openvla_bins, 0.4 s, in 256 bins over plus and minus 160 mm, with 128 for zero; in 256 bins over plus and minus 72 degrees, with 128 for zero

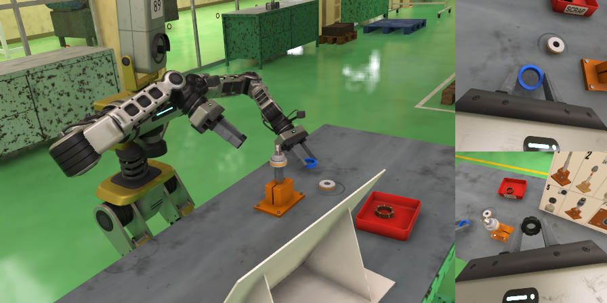R 25 -30 1042, 78 63 2, -22 29 -93, 37. L 271 30 1413, 56 79 -24, -73 33 -60, 49. Base. Camera 663, -9 -91 -40

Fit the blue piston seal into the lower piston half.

128 128 128 128 128 128 63 99 90 69 129 140 134 89 128 128 128
